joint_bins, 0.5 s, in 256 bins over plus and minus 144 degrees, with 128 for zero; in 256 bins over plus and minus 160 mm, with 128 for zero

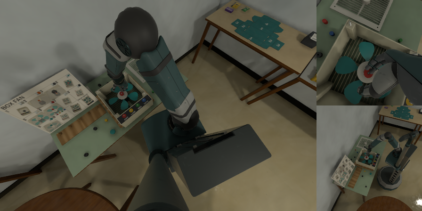R joints -33 30 118 22 119, 461 283 898, 7 67 -74, 14 -74 -66, 45, tips 15 17 124, 24 77 125, 6 77 125. Torso joints 647. Base. Camera -8 152 1573, 34 -13 -93, -37 -93 0

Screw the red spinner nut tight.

129 128 131 114 76 120 128 128 128 128 128 128 128 128 128 128 128 128 128
